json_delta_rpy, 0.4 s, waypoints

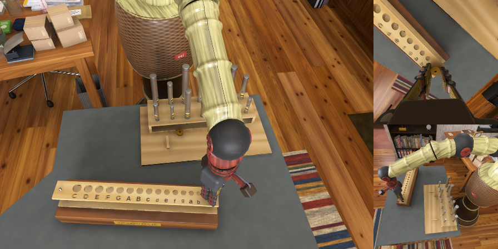R 820 -257 149, 0 0 -100, -26 97 0, 25. Camera 1012 -478 860, -49 32 -81, 52 85 2

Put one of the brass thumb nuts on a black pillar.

{"arm": {"position": {"x": 0.1, "y": -0.2, "z": -0.3}, "rotation": {"roll": 0.0, "pitch": 0.1, "yaw": -18.1}, "grip": 0.00}}
